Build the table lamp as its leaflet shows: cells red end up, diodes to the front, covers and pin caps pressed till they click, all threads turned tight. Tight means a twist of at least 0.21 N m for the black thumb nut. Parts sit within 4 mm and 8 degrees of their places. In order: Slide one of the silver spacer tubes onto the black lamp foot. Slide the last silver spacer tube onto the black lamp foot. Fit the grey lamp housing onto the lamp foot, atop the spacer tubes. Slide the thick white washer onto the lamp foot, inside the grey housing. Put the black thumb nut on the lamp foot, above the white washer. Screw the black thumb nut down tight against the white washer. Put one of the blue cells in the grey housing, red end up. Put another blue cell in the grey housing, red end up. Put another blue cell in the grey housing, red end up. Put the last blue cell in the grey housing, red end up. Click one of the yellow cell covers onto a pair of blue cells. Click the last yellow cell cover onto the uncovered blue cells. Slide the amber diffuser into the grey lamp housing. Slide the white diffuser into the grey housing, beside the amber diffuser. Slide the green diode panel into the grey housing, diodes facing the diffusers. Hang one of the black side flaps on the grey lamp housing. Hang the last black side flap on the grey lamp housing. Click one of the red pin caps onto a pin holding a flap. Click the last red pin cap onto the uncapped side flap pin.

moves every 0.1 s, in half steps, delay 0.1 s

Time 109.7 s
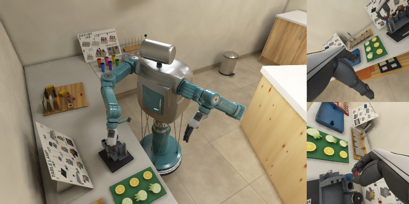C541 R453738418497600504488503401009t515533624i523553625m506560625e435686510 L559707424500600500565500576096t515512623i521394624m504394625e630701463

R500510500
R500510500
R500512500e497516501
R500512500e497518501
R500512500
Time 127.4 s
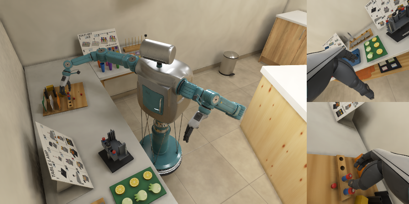C541 R334756568500600500463500407038t515520624i524573626m507573626e406695614 L559707424500600500565500576096t515512623i521394624m504394625e630701464

R501528498i500494500m500494500
R502528501t500505500i500494500m500494500
R500526500t500504500i500494500m500494500
R500524500t500504500i500494500m500494500
R500518500t500505500i500494500m500494500
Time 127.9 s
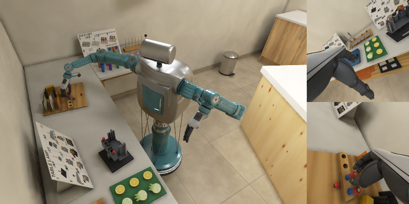C541 R334763567500600500463500407020t515528624i524563626m507563626e405697612 L559707424500600500565500576096t515512623i521394624m504394625e630701464

R500512500t500505500i500494500m500494500
Rt500505500i500494500m500494500
Rt500502500i500493500m500494500
Rt500503499i500498499m500498499
Rt501507498i499497498m499497498
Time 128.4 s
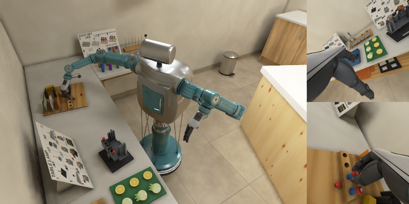C541 R334764567500600500463500407012t515530625i524556626m507557626e405698612 L559707424500600500565500576096t515512623i521394624m504394625e630701464

Rt501513496i499497498m499496497
Ri499496498
Rt501512497i499494499m500495498
R500492500i499494498
R500480500
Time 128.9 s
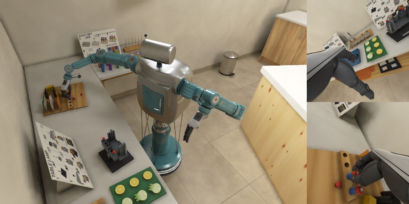C541 R334764567500600500463500407010t515532624i524557626m506558626e405698612 L559707424500600500565500576096t515512623i521394624m504394625e630701464

R502464496m500494497
R509448489t501508498i498496499m500496498
R524444471
R543450447500504500500
R560458424498506499500i499495498
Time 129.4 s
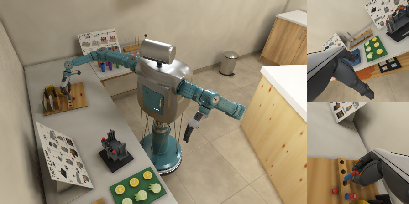C541 R339752561500600500462500408010t515532624i524558626m507558626e407694617 L559707424500600500565500576096t515512623i521394624m504394625e630701464

R573464410498506499500t501509498i499494498m499495498
R579470402498506499500t501511497
R580474400498506499500i499494498m500494498
R581474398498506499500
R583474399498506499500
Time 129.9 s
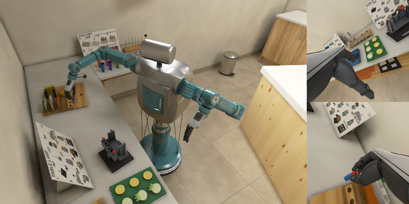C541 R359744535500600500457499410010t515532625i524557626m507558626e408692617 L559707424500600500565500576096t515512623i521394624m504394625e630701464

R583474399498506499500
R580472400498506499500e473506448
R580472400498506499500e470502436
R582474401498506499500
R582474401500506500500
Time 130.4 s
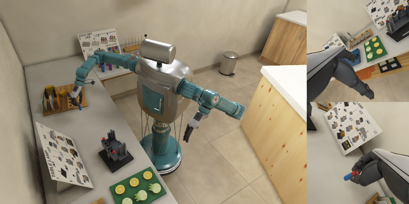C541 R380737509499600499452498412010t515532625i524557626m507558626e400694603 L559707424500600500565500576096t515512623i521394624m504394625e630701464

R580474400500506500500
R580474400498506499500
R582474401498506499500
R582472401499506502500e498488378
R582472401499506502500e508482374
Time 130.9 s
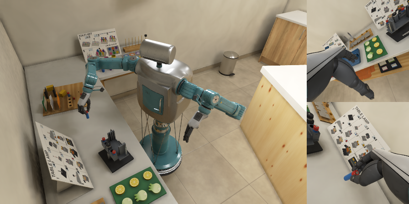C541 R403729479499600498447498415010t515532625i524557626m507558626e396694574 L559706424500600500565500576096t515512623i521394624m504394625e630701464

R582474401498506499500e519484375
R580474400498506499500e530484375
R580474400499506502500e542480376
R582474401499506502500e556478380
R584474402497506501500e565478389
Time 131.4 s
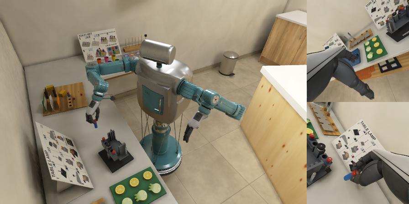C541 R422723455498600498442498418010t515532625i524557626m507558626e405689540 L559706424500600500564500576096t515512623i521394624m504394625e630701463

R582474401497506501500e576478394
R579482402497506501500e584480402
R578490405
R568506417498504499500
R554526432498504499500e574494448
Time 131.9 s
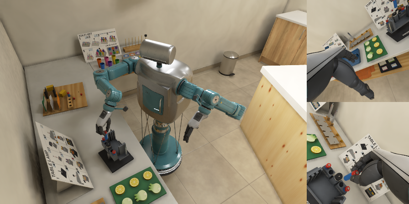C541 R443719430498600498438497422010t515532625i524557626m507558626e427685515 L559707424500600500564500576096t515512623i521394624m504394625e630701463

R535542456e550498466
R514550478e519512487
R503550493497500501500
R498540499
R497522501
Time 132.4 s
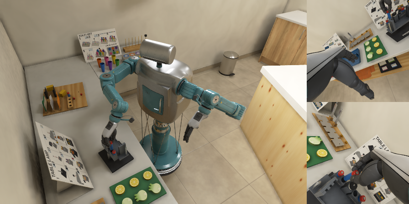C541 R448731423498600497437496422010t515532625i524557626m507558626e433688511 L559707424500600500565500576096t515512623i521394624m504394625e630701463

R499510502
hold
hold
hold
R498504499503500497500
R498508499506500496500
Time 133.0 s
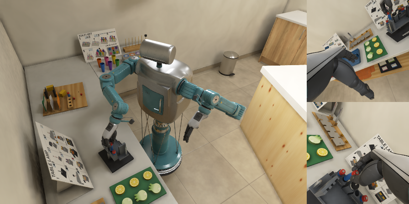C541 R447733423498600498437497422010t515532625i524557626m507558626e433689511 L559707424500600500565500576096t515512623i521394624m504394625e630701464

R499510497
R498510499
R500512500
R500512500
R500512500
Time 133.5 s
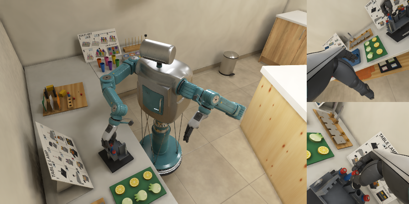C541 R447736423499600499437499422010t515532625i524557626m507558626e434690511 L559707424500600500565500576096t515512623i521394624m504394625e630701464

R500512500
R500512500
R500510500
R500510500
R500512500
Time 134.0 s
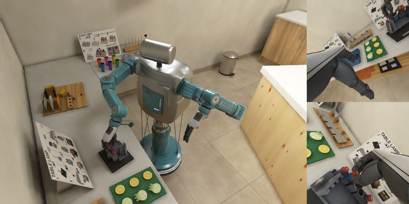C541 R447739423499600499437499422010t515532625i524557626m507558626e434692511 L559707424500600500565500576096t515512623i521394624m504394625e630701464

R500512500
R500512500
R500512500
R500512500
R500510500
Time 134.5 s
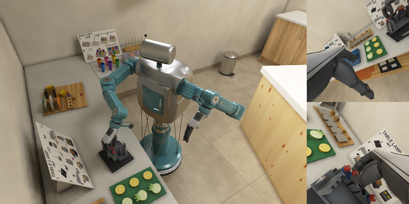C541 R447742423499600499437499422010t515532625i524557626m507558626e434694511 L559707424500600500565500576096t515512623i521394624m504394625e630701464

R500510500
R500512500
R500510500
hold
hold
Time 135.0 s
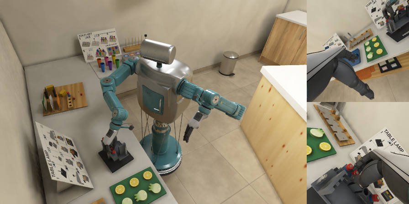C541 R447744423499600499437499422010t515532625i524557626m507558626e434695511 L559707424500600500565500576096t515512623i521394624m504394625e630701464

Rt501508498i499495499m499495498
R500498500t500503499i500498499m500498499
R499496502t500499500i500501500m500501500
R499494502t500499500i500502500m500502500
R500482500t500498500i500502500m500502500
R500468500t500498500i500503500m500502500
R492450507t500495500i500507500m500507500
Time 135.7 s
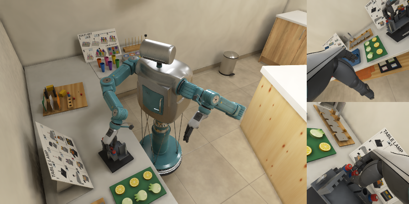C541 R447741423499600499437499422014t515530625i525559626m507560626e434693511 L559707424500600500565500576096t515512623i521394624m504394625e630701464

R478438519t500490500i499512500m500512500e476462514
R450446539t500489499i499513499m500513499e446466537
R425464560t500493499e421482559
R405488576t500497500e411498576
R397502583500498500500e412506590
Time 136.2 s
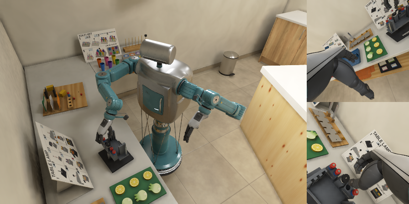C541 R435729433499600499437498422039t515519624i524573625m507574625e418687523 L559707424500600500565500576096t515512623i521394624m504394625e630701464

R393514586e417512597
R393520588e429514600
R393522586e442514601
R397520588t500501500e452512601
R401522594503500499500
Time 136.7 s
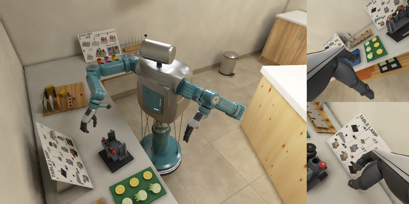C541 R407733457499600498438498422040t515519625i524574625m507574625e400691550 L559706424500600500565500576096t515512623i521394624m504394625e630701464

R402520596
R407520599
R412522603500498500500
R415522606e497502610
R419520608
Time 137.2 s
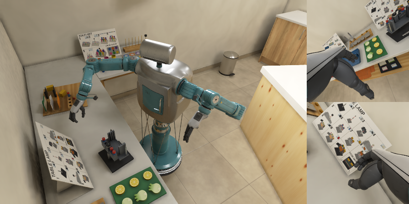C541 R381740486499600499439499421040t515519625i524574625m507574625e396694580 L559706424500600500565500576096t515512623i521394624m504394625e630701464

R422520610
R425524613503500499500
R425522613
R427520614
R430520617500498500500
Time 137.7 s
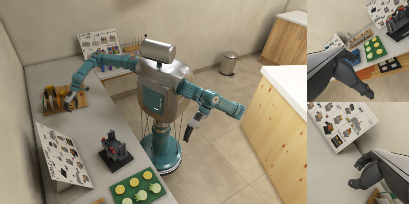C541 R363745513500600500439499421040t515519625i524574625m507574625e401694604 L559707424500600500565500576096t515512623i521394624m504394625e630701464

R431520618
R433522619
R436522618
R439520617
R442518614
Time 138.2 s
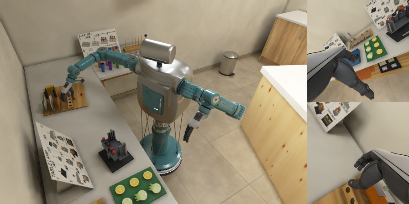C541 R345750545500600499439499420040t515519625i524574625m507574625e408693618 L559707424500600500565500576096t515512623i521394624m504394625e630701464

R448518602
R456516588503498499500
R465514574
R469512563
R474510554
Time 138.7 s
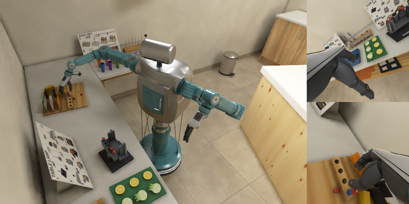C541 R333755571500600500440500420040t515519625i524574625m507574625e409693619 L559707424500600500565500576096t515512623i521394624m504394625e630701464

R479506543
R488504527
hold
hold
hold
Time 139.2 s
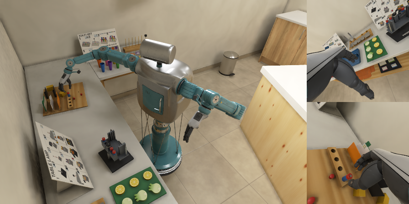C541 R330756577500600500440500420040t515519625i524574625m507574625e409693619 L559707424500600500565500576096t515512623i521394624m504394625e630701464

R498510499t500506500i500496500m500495500
R498520499
R500526500m500495500
R500528500t500505500i500496500m500495500
R500526500t500505500m500495500
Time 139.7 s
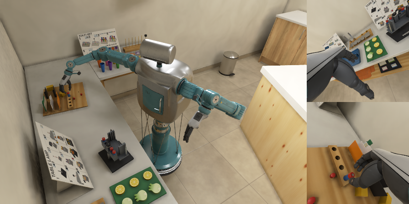C541 R330761577500600500440500420029t515526625i524570625m507569625e408695617 L559707424500600500565500576096t515512623i521394624m504394625e630701464

R500524500i500496500m500495500
R500518500499500502500t500505500i500496500m500495500
R500510500t500504500m500495500
R500504500t500505500i500496500m500495500
Rt500505500i500496500m500495500
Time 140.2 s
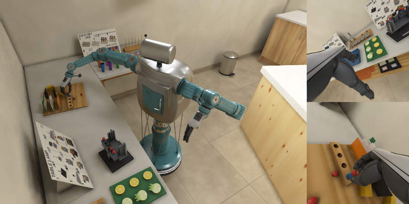C541 R330764577499600500440500420015t515532625i524564625m507561625e407695617 L559707424500600500565500576096t515512623i521394624m504394625e630701464

Rt500500499m500495500
Rt500499500i500496501m500500499
Ri500496500m500501499
Rt500501500i500495500
Rt500503499i500498499m500499500
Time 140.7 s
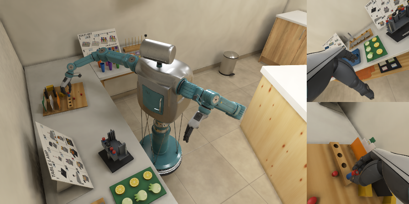C541 R330765577499600500440500420013t515531625i524559626m507560625e407696617 L559707424500600500565500576096t515512623i521394624m504394625e630701464

Rt501508498i500498499m499496499
Rt501507498m499497499
hold
Rt501506498i499496499m500497499
Rt501507498
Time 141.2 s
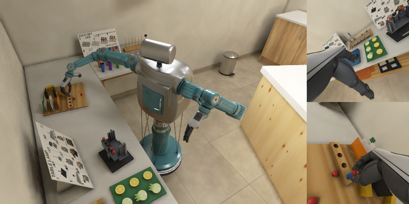C541 R330765577499600500440500420011t515533624i524560625m506559625e407696617 L559707424500600500565500576096t515512623i521394624m504394625e630701464

hold
Rt500507498
R500498500
R500486500
R503470499
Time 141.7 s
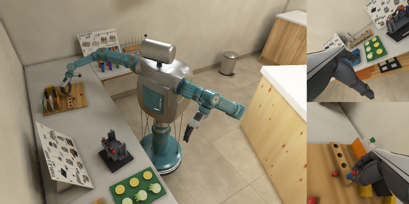C541 R330764577500600500440500420011t515533624i524560626m506559625e408695617 L559707424500600500565500576096t515512623i521394624m504394625e630701464

R508452493
R515444481
R534448454501502498500
R556456429501504498500
R571464409498504499500i499495498
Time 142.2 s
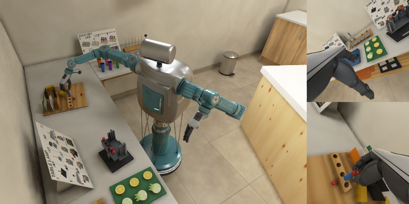C541 R337751568500600501439500421011t515533624i524560626m506559625e411691622 L559707424500600500565500576096t515512623i521394624m504394625e630701464

R578470399497504501500t501508498m500496498
R582476395498506499500t501509497i499494498
R583478393498506499500t501510497m500495498
R582478395498506499500
R582476395
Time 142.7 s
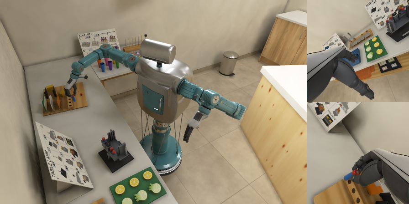C541 R358744540499600500435499424010t515534624i524559625m506558625e410691621 L559707424500600500565500576096t515512623i521394624m504394625e630701464

R582476395498504499500
R582476395498506499500
R582476395498506499500e461514421
R582476395500504500500
R581474394500504500500
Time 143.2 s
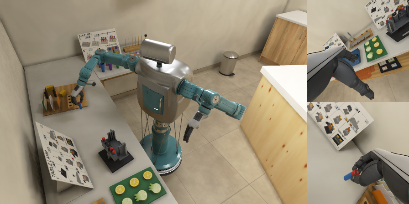C541 R380738512499600499432498427010t515534624i524559625m506558625e401695604 L559707424500600500565500576096t515512623i521394624m504394625e630701464

R582476395498506499500
R582478396497506501500
R582476395499504502500e489500372
R582476395500504500500e501492367
R582476395500506500500e513490363
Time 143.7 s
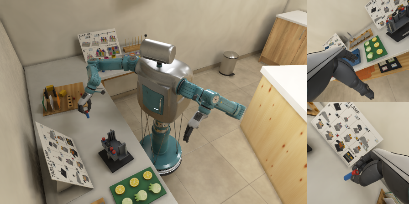C541 R401731484498600498429498430010t515534624i524559625m506558625e396697571 L559706424500600500565500576096t515512623i521394624m504394625e630701464

R582478396e528490365
R582476395499504502500e539486369
R583476397499504502500e552482374
R581478398497504501500e561482383
R577478403497504501500e569480395
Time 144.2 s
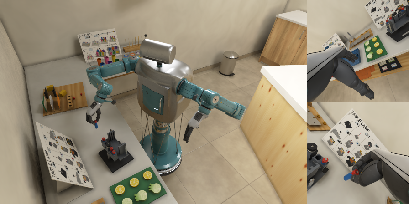C541 R422725456498600498426497433010t515534624i524559625m506558625e407693536 L559706424500600500564500576096t515512623i521394624m504394625e630701464

R571484411497504501500e573482406
R560494426498504499500e566488427
R547508440e555496446
R527526464
R512540483499500502500
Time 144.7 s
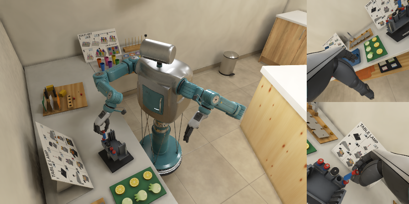C541 R437727437498600498424497435010t515534624i524559625m506558625e422691519 L559707424500600500565500576096t515512623i521394624m504394625e630701464

R504542495t502508498m500496498
R501530498t502506499i499496499m500497499
R500516500498500499500
Rt501507498
R499500502
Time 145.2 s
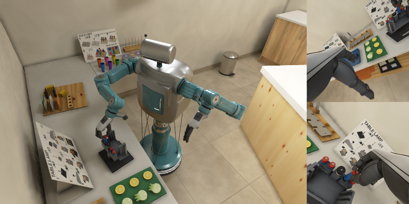C541 R437732437498600498423496436010t516533624i524559625m507558625e423695519 L559707424500600500565500576096t515512623i521394624m504394625e630701464

hold
R500500500
R500502500
R500506500
R498508499
R498510499
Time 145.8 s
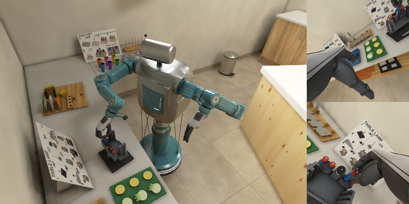C541 R437733437497600497423496436010t516533624i524559625m507558625e423695519 L559707424500600500565500576096t515512623i521394624m504394625e630701464

R499512502
R499512502
R500512500
R501512498
R500510500
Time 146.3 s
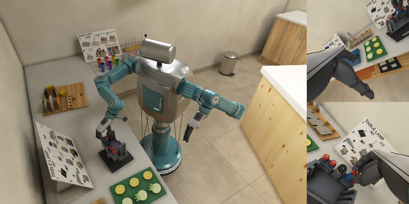C541 R437737437498600498423497436010t516533624i524559625m507558625e423697519 L559707424500600500565500576096t515512623i521394624m504394625e630701464

R500510500t499507498
R500512500
R500512500
R500512500
R500512500
